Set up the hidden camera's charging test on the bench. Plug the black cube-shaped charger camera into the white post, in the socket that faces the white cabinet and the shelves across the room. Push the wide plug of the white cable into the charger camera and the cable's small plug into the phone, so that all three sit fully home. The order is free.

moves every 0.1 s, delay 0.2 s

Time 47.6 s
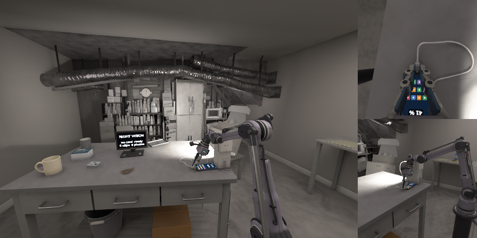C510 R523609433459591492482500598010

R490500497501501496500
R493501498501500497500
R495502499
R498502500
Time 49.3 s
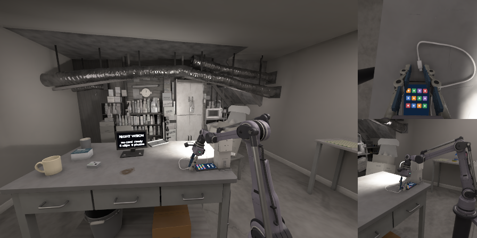C510 R518610432465593494482500598030

hold
R499499501500498500500
R497498501500494500500
R495498502500492500500
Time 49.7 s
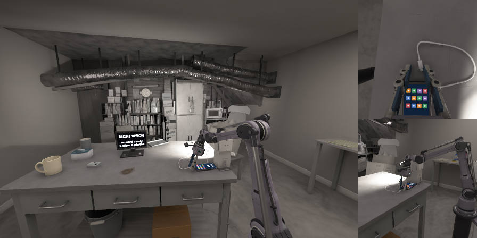C510 R518610432465593494482500598030

R495500502500491500500
R495500502500491500500
R495500502500491500500
R496501501500493500500
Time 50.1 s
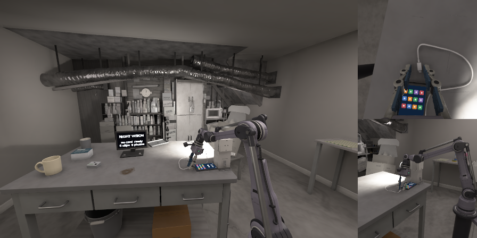C510 R516609433466593490472500596030

R499503500
R500504500
R500505501
R500504501
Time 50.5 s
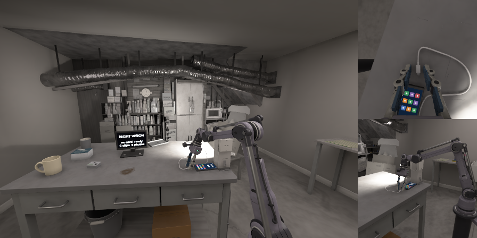C510 R515610433467593487463500593030

R500500500
hold
hold
hold
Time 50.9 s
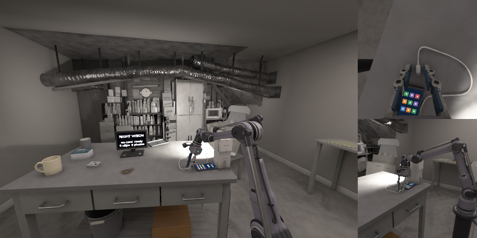C510 R515610433467593487463500593030

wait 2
R500500501500500500470
hold
R500500500
hold
